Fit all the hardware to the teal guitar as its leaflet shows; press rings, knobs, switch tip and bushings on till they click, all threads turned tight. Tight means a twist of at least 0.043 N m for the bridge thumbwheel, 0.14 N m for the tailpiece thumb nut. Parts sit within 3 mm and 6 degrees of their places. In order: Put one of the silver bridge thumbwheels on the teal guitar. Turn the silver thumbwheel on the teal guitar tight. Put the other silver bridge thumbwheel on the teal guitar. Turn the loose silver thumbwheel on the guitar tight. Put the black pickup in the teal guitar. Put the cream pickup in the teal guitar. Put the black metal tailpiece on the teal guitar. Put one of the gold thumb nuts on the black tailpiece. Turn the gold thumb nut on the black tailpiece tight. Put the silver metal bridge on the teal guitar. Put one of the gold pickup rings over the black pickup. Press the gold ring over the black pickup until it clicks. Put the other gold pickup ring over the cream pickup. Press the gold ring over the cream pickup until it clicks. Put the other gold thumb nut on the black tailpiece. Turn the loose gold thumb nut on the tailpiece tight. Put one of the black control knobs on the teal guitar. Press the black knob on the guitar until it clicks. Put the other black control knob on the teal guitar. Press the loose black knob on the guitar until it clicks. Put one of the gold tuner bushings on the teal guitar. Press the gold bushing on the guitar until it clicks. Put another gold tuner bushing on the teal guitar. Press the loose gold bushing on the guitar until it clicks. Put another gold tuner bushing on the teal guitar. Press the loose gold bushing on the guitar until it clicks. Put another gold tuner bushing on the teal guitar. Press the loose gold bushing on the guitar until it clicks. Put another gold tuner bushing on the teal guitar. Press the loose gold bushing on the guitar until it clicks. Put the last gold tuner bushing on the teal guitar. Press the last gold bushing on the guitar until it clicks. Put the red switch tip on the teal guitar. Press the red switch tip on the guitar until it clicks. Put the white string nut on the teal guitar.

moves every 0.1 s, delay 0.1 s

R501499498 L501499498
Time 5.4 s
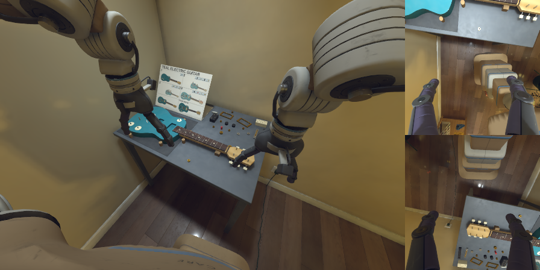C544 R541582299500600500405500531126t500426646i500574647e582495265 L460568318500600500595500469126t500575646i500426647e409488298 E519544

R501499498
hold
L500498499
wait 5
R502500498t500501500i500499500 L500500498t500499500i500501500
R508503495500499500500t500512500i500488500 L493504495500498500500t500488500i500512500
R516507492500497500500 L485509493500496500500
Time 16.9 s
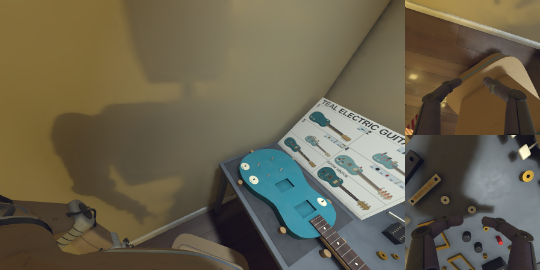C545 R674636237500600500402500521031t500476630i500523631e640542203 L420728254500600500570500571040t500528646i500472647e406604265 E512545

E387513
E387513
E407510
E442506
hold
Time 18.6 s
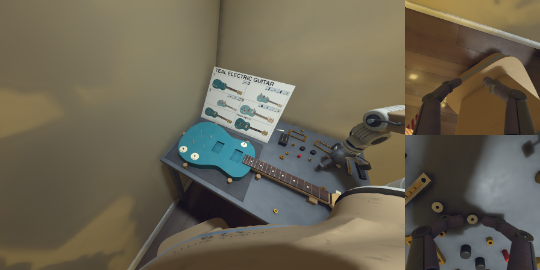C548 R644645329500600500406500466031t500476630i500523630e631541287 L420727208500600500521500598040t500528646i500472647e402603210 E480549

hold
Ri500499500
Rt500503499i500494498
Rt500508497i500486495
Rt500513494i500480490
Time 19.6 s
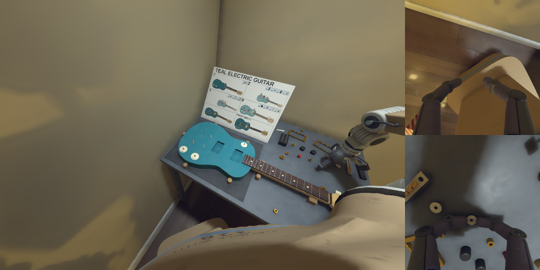C548 R644645329500600500406500466013t500484629i500513628e631541287 L420727208500600500521500598040t500528646i500472647e402603210 E480549

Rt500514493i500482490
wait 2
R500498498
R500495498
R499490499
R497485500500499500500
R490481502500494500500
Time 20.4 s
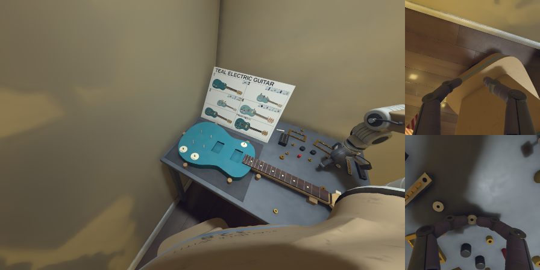C548 R643642329500600500406500466013t500485629i500514629e632541285 L420727208500600500521500598040t500528646i500472647e402603210 E480549

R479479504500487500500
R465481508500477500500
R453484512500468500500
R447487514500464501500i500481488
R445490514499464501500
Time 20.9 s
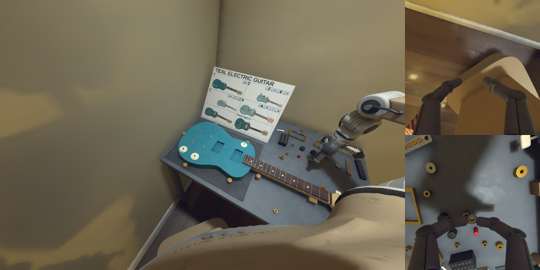C548 R624633334500600501431501427013t500485629i500514629e631540287 L420727208500600500521500598040t500528646i500472647e402603210 E480549

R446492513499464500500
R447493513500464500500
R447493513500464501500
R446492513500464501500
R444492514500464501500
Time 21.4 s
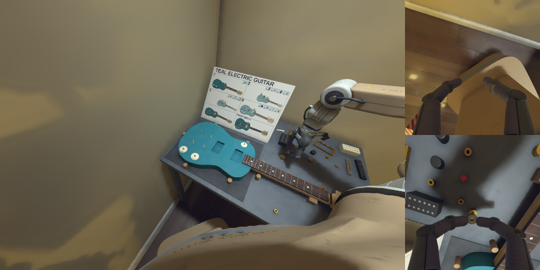C548 R595630342500600500493500400013t500485629i500514629e622538302 L420727208500600500521500598040t500528646i500472647e402603210 E480549

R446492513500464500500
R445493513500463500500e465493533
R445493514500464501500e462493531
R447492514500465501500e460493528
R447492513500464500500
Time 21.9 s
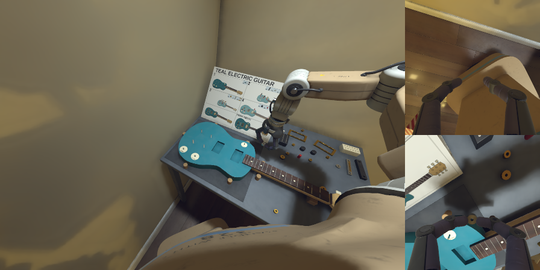C548 R566627349500600500557500418013t500485629i500514629e603535318 L420727208500600500521500598040t500528646i500472647e402603210 E480549

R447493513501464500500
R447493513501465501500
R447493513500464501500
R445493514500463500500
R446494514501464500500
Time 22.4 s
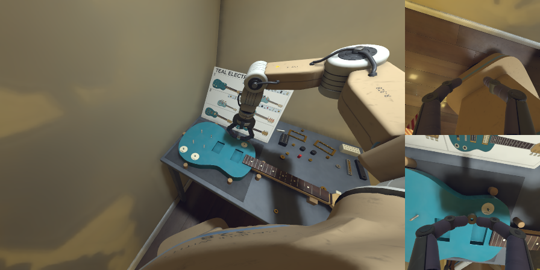C548 R537624357500600499596500472013t500485629i500514629e576532328 L420727208500600500521500598040t500528646i500472647e402603210 E480549

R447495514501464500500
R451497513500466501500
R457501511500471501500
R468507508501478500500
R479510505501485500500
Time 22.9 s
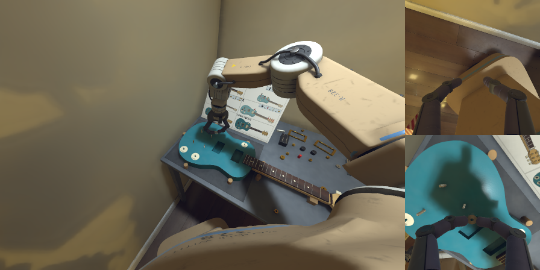C548 R513625363501600499596500528013t500485629i500514629e547534326 L420727208500600500521500598040t500528646i500472647e403603210 E480549

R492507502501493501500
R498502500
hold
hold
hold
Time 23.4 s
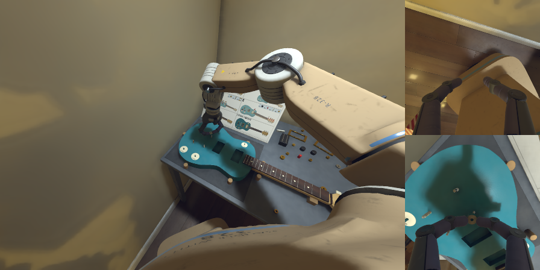C548 R510627364500600500594500534013t500485629i500514629e544535326 L420727208500600500521500598040t500528646i500472647e402603210 E480549

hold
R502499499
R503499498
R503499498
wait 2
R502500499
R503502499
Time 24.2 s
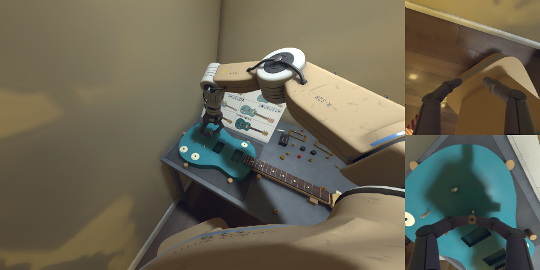C548 R511627364500600500594500533013t500485629i500514629e545535326 L420727208500600500521500598040t500528646i500472647e402603210 E480549

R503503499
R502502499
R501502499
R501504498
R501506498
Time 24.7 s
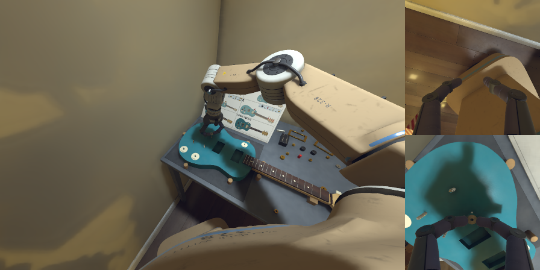C548 R511629364500600500594500534013t500485629i500514629e545537326 L420727208500600500521500598040t500528646i500472647e402603210 E480549

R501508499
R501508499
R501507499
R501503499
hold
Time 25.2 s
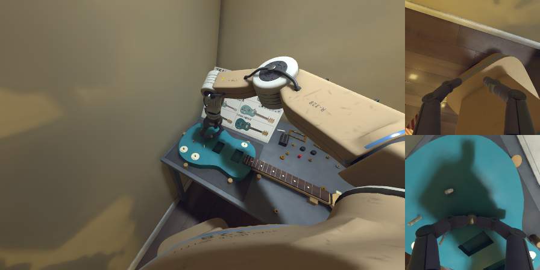C548 R511633364500600500594500533013t500485629i500514629e544540326 L420727208500600500521500598040t500528646i500472647e402603210 E480549

hold
hold
R501500499500516500500t500511493i500482488
R501500499500533500500t500510494i500483490
R501500499500545500500t500509495i500485491
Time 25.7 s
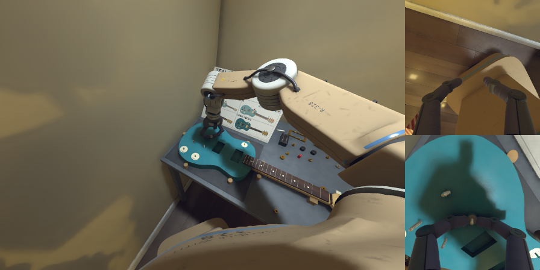C548 R511633364500600500599500511013t500484629i500514629e543541326 L420727208500600500521500598040t500528646i500472647e402603210 E480549

R501500499500552500500i500486492
R500500499500555500500t500508496
R500499499500556500500i500487493
R501500499500555500500t500507496
R501500499501556500500e499502500
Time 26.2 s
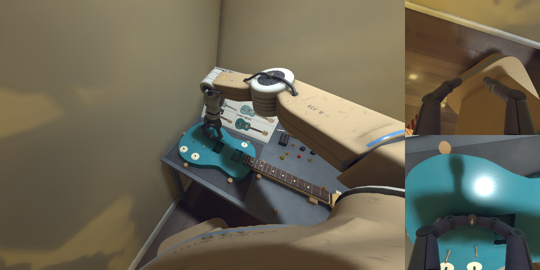C548 R511633364500600500564500423013t500485629i500514629e542545325 L420727208500600500521500598040t500528646i500472647e402603210 E480549

R501500499501557500500i500488493
R501500499500557501500e498501500
R501499500500556501500
R501499500500555500500e494501498
R501499500500555500500e495499499
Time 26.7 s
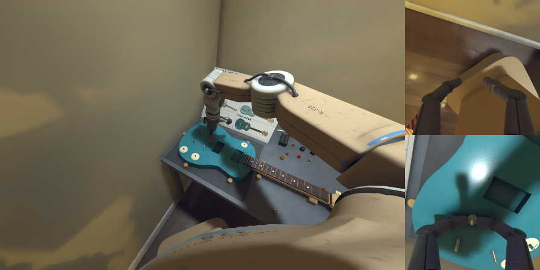C548 R510634364500600501466501406013t500485629i500514629e542546325 L420727208500600500521500598040t500528646i500472647e403603210 E480549

R501499500500556500500
R501499500500557500500e495500497
R502499499500556500500
R502499499500556500500e497500499
R502499499500556500500e497498499
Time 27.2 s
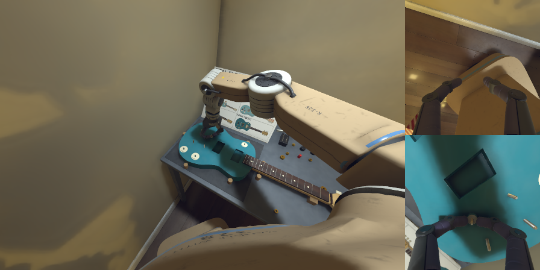C548 R511633364501600500402501481013t500485629i500514629e541545324 L420727208500600500521500598040t500528646i500472647e402603210 E480549

R502499499500556500500
R502499499501556501500e498502500
R502499499501556501500e500499500 Le500500500
R502499499500556500500e498500499
R502499499500556500500
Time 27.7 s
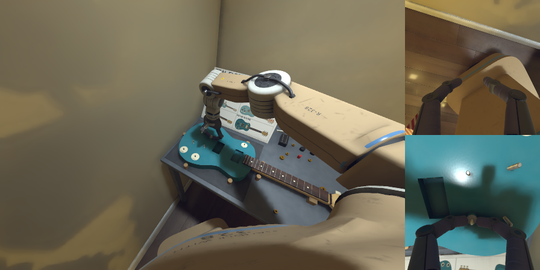C548 R511633364501600500434500575013t500484629i500514629e540545324 L420727208500600500521500598040t500528646i500472647e402603210 E480549

R502499499500553500500e499501499
R502499498500548501500
R502499498500540500500t500505497i500491495
R502499498500523500500t500502499i500497498
Rt500499500i500501500
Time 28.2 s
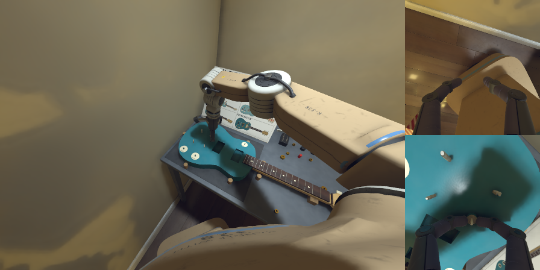C548 R511633364501600499504501600013t500484629i500513629e541546324 L420726208500600500521500598040t500528646i500472647e402602210 E480549

R501499498501501500500t500497500i500503500
Rt500495500i500505500
Ri500504500
Ri500503501
Ri500502501
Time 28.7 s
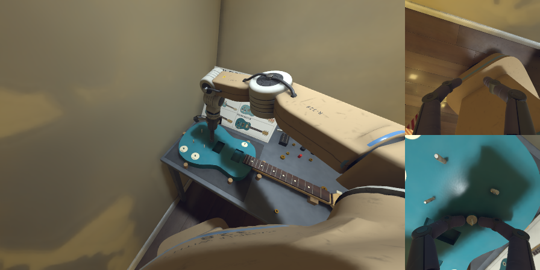C548 R511633364501600500505500600023t500479629i500518629e541546324 L420726208500600500521500598040t500528646i500472647e402602210 E480549

R502499499500498500500i500502502
R502499499500485500500t500500501i500502501
R501498498500470500500
R501498498500458500500
R501498499500451500500
R500498499500448500500
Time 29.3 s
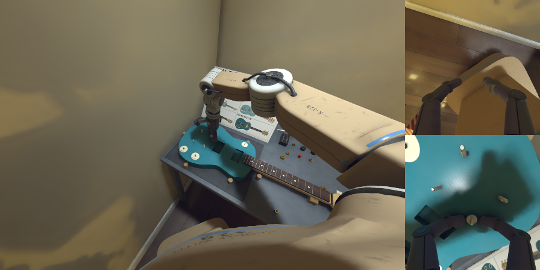C548 R511633364501600500458500591025t500479630i500520630e542544325 L420726208500600500521500598040t500528646i500472647e402602210 E480549

R500499498499448500500e497491499
R501499498499448500500
R502498498500448500500
R501498498500448501500
R501499499500447500500e498499499
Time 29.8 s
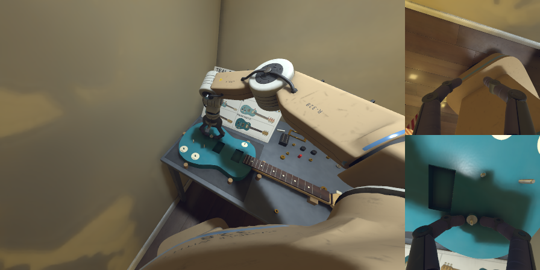C548 R511633364501600500401501516025t500479630i500520630e543539325 L420727208500600500521500598040t500528646i500472647e402603210 E480549

R501499499500448500500e497503499
R501499498500447500500e499503500
R502499498500448500500
R501499498500447500500e500501499
R501498499500448500500e498503499
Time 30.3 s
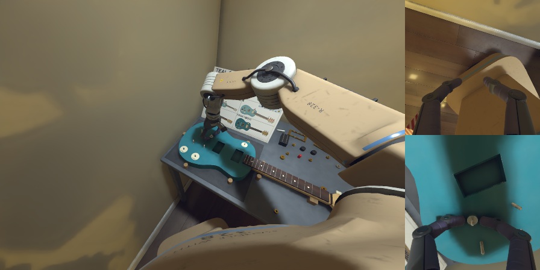C548 R511633364500600501432501426025t500479630i500520630e543539325 L420727208500600500521500598040t500528646i500472647e402603210 E480549

R501499498500449500500
R501498499500448500500e498501499
R501498499500447500500
R501499498500447500500e500502499
R501499499500448500500e499503499
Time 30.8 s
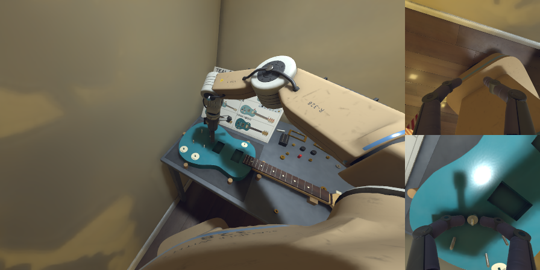C548 R511633364500600500523500403025t500479630i500520630e543539325 L420727208500600500521500598040t500528646i500472647e402603210 E480549

R502499499500448500500e499504500 Le501500501
R501498499500447500500
R502498499500447500500e497501499
R501499498500449500500e498504499
R501499499500454500500
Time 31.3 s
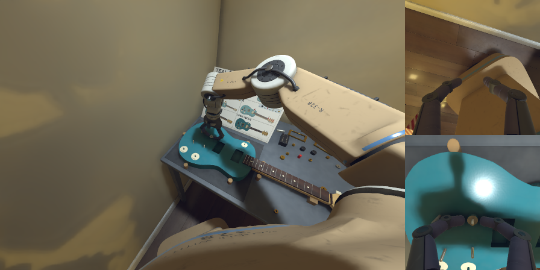C548 R511634364500600500593500464025t500479630i500520630e543539325 L420727208500600500521500598040t500528646i500472647e403603210 E480549

R501499499500463500500e498503498
R501498499500477501500
hold
R501498499500499500500
hold
